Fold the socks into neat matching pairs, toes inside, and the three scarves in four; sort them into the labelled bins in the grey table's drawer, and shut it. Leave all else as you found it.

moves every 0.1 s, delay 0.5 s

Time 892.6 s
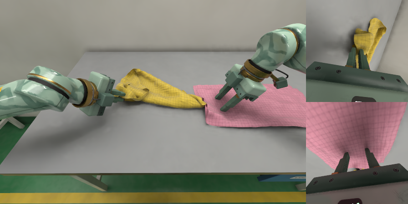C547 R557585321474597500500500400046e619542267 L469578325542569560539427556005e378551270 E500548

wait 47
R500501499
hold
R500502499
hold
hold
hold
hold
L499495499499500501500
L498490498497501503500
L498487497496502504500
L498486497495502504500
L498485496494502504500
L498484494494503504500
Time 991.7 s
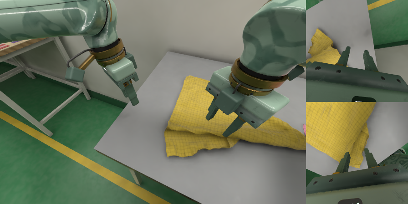C547 R535567288500600500549500413042e603538283 L479567312519598499444512582041e400517286 E500548

hold
hold
hold
R500497499e502494498 L500497499
R500492499501500500500e503486495 L500491499501500500500e500492497
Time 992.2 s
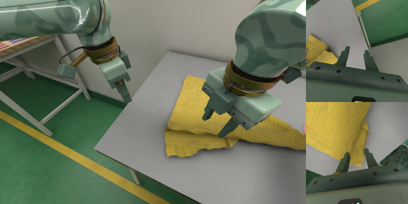C547 R533567288500600500544500410042e601538284 L475567314516599502449506586042e399517286 E500548

R500484498e503478492 L500483498e501485494
R500477498e502473490 L500477498e502480492
R500473498e501469489 L500473498e503477492
R499475499e501470489 L500474499e503478492
R500477499e501473489 L501477499e503479492
R500477500e501474489 L501478500e503479492
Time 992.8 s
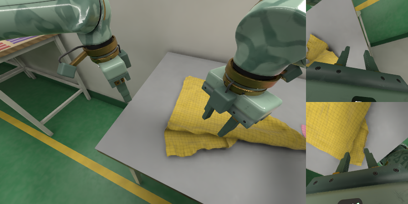C547 R533566289500600501544500410042e602535284 L475566315516599503449506586042e399516286 E500548

R500478499e501474489 L500478500e503479492
R500478499501500501500e501474490 L500478499e503479492
R500482500e501478491 L500482499e502483494
R500483501e499480493 L500484500e502485495
R500484500e499481493 L500484501e502486495
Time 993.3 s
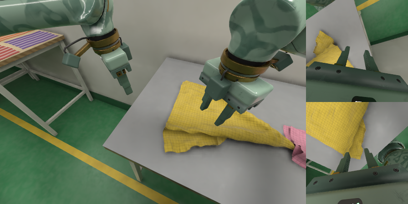C547 R533565296500600500544500410042e602532285 L475565323516599503449506586042e402517289 E500548

R500484499500500500500e499480493 L500484500e503486495
R500486500e499481493 L500486500e503487495
R500492501499500500500e499486494 L500493500e502492497
Re499493497 L500498501500500500500
hold
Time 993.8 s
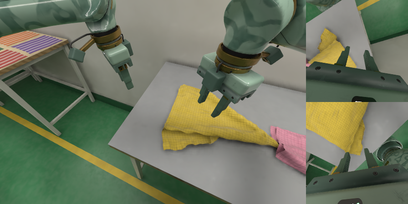C547 R533566302500600501544501410042e602530286 L475566328516599503449506586042e403518291 E500548

hold
hold
hold
R500499499 B500500498
B500502491
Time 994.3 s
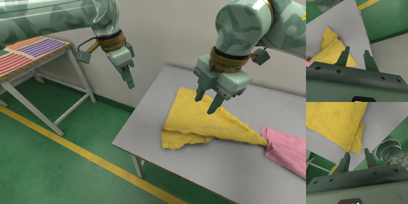C547 R533569306500600500544500410042e602531288 L475569332516599503449506586042e405521294 E500548

B501505481
B502508471
B502510461
B502512452
B503514444
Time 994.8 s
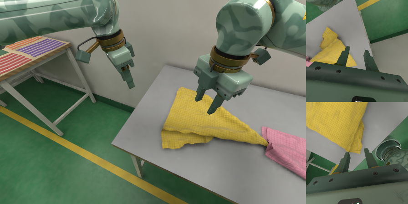C547 R533569306500600500544500410042e602531287 L475569332516599503449506586042e404521294 E500548

B504516437
B504518431
B504519427
B504519424
B505519422
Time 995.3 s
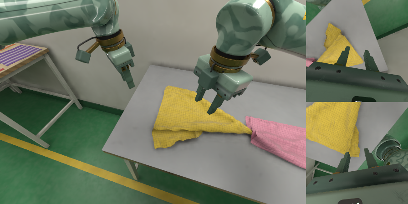C547 R533569306500600500544500410042e602531288 L475569332516599503449506586042e404521294 E500548

B505519423
B504519424
B504518427
B504517431
B504516437
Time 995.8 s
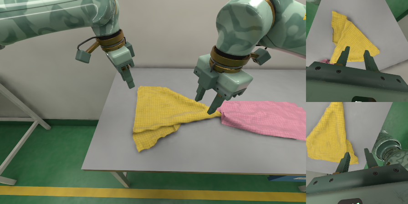C547 R533569306500600500544500410042e602531288 L475569332516599503449506586042e405521294 E500548

B503515444
B502513452
B502510460
B502507470
B501505480
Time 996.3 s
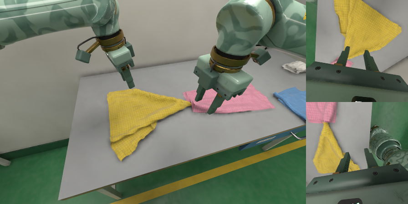C547 R533569306500600500544500410042e602531287 L475569332516599503449506586042e404521294 E500548

B500502490
hold
hold
hold
hold
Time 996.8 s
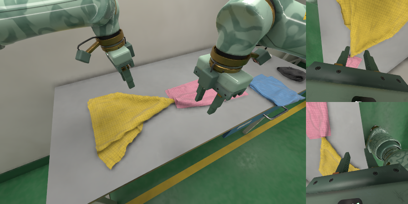C547 R533569306500600500544500410042e602531287 L475569332516599503449506586042e404521293 E500548

hold
R494503497500499500500 L495503501
R486506496500498500500 L489506503500500501500
R481508495500498500500 L485508505501501502500
R480509494501498500500 L484509506501501502500
R479511493501497500500 L483510505501501502500
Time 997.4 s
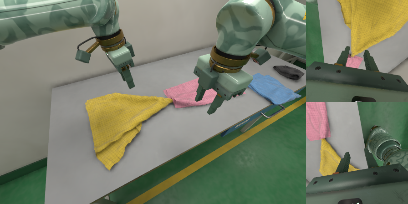C547 R533569306500600500544500410042e602531287 L475569332516599503449506586042e405521294 E500548

R476511493500496501500 L482511506501501502500
R474512492500496501500 L480513507501500502500
R473513492501497500500 L479513507501500502500
R472513492501496500500 L477513508501501503500
R471514491500496501500 L477514508501501503500
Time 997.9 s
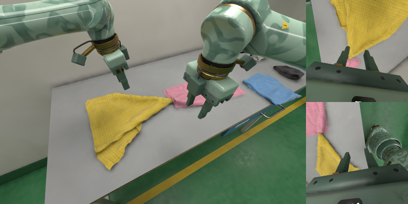C547 R525573304500600501548501412042e594534293 L468573335514599503450504586042e400524292 E500548

R470515491500496501500 L476515508501501503500
R469514491501496500500 L476515508501501503500
R469514491501496500500 L475515508501501502500
R469515491501496501500 L475515508501501502500
R469515491501496501500 L476514509501501503500
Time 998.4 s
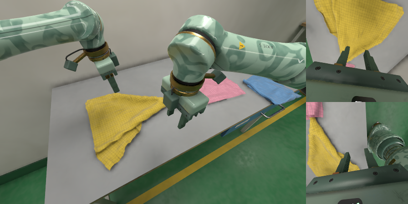C547 R510581299500600501554501416042e581539299 L457580339509599505451500587042e395529290 E500548

R469515491501496501500 L477514509501501503500
R469514491501496501500 L476515508501501503500
R470514491500496500500 L477514508501501503500
R472514492500496500500 L478513508501501503500
R473513492501496501500 L478513507
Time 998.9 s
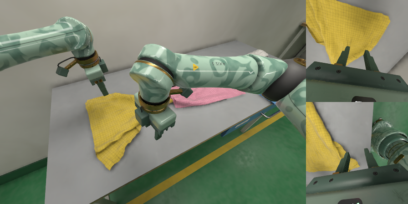C547 R493589295499600503561502420042e564544302 L443589344505600506453497588042e391534288 E500548

R474512492501496501500 L480512506501500502500
R476512492501497501500 L481511507502500503500
R478510493501497501500 L483510506
R480509494500497501500 L484510505501501502500
R482509495500498500500 L486508505
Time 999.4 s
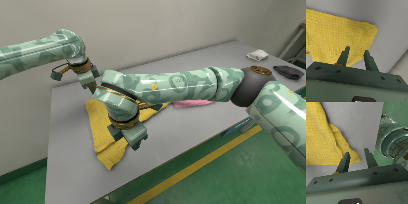C547 R476597290499600503567503425042e547548301 L430597349500600507455494589042e388539286 E500548

R485507496501498500500 L488507504
R491503497 L493504502501500501500
hold
hold
hold
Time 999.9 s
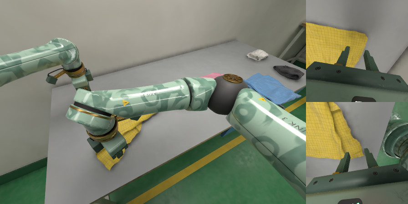C547 R464604287498600504571504430042e536552298 L420604352496600509456490589042e387543285 E500548

R500504500499500500500 L501502499499500500500
R499508500499499500500 L501506498498500499500
R499510501499499500500 L501510497498500499500
R498511501499499500500 L502511497498500499500
R498513501499499499500 L502512497498500499500
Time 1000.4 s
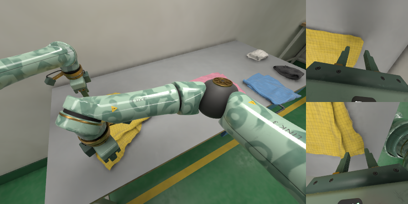C547 R460605286498600505572505431042e533552297 L418605353495599510456489589042e386543284 E500548

R498514501498499499500 L501512497498501499500
R498513501 L501512496497501499500
R498512501499499500500 L502511497497500499500
R498510500499499500500 L502510498
R498508500499499500500 L501508498499500499500
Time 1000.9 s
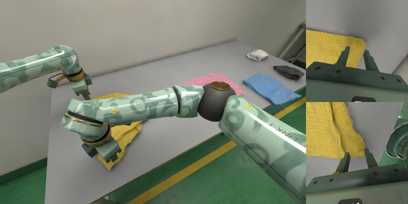C547 R460610286498600503573503432042e533555296 L418610352497600506456493589042e388546285 E500548

R499505500 L500504498
hold
hold
hold
L500500500
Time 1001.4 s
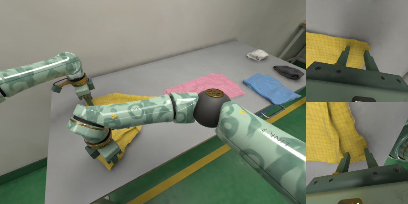C547 R458617287499600500574500433042e531559295 L419617351499600502456498590042e389549286 E500548

R501501500 L500501500
R501502500 L501501499
R500503499 L501502499
R500503499 L500502499
R500503499 L500502500
hold
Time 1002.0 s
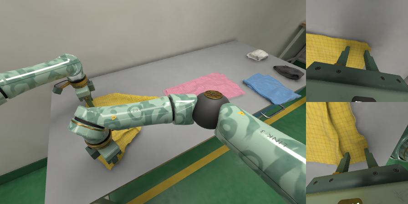C547 R458618287499600500575500433042e531559295 L419618351499600501456498590042e389549286 E500548

L500502499
hold
L500503500
hold
R500502499
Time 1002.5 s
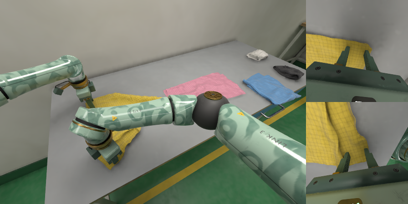C547 R458619287500600500575500433042e531560295 L419619351499600501456498590042e389550286 E500548

L500502500
hold
R500503499500500500494 L500502499500500500494
hold
R500502500 L500503500
hold
R499502500499500500496 L499503500501500501496
R499503500 L499502500
hold
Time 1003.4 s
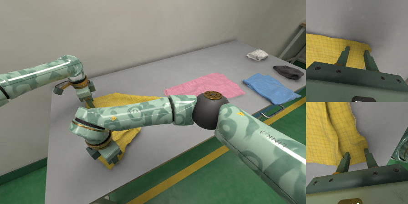C547 R458619287500600500575500434037e531560295 L419619351500600501456499590036e389550286 E500548

L499503500
R500502500500500500496 L499503500500500500495
hold
R500503500 L499503501
hold
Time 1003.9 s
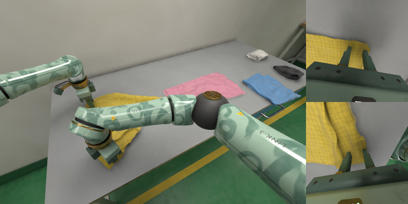C547 R458619287500600500575500434032e531560295 L419619351499600501456499590033e389550286 E500548

R500503500500500500495 L499503500501500500496
hold
hold
hold
R500503500499501500495 L499503501500500501495
hold
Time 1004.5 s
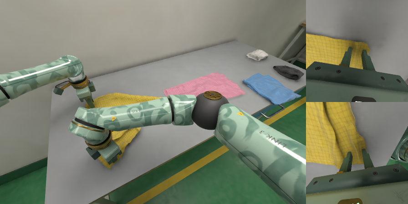C547 R458619287500600500575500434025e531560295 L419619351499600501456499590025e389550286 E500548

R500502500500500501500
hold
R499503500500500500496 L500503500501501500495
hold
R499503501 L499502500500500500500
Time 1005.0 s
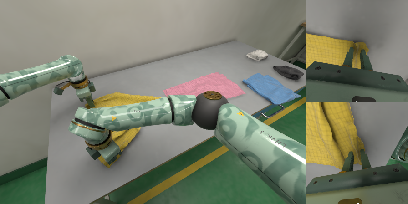C547 R458619287500600500574500433020e531560295 L419619351499600501456499590020e389550286 E500548

L499503500
R500503501500500500495 L500503500500500500496
hold
R500502501
hold
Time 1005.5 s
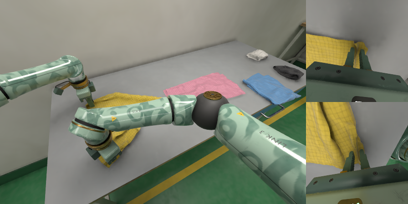C547 R458619287500600500574500433016e531560295 L419619351499600501456499590015e389550286 E500548

hold
hold
R500503500500500501494 L499503500500500500494
R500503500500500500494 L499503500500500500494
R499503501
R499503501500500500495
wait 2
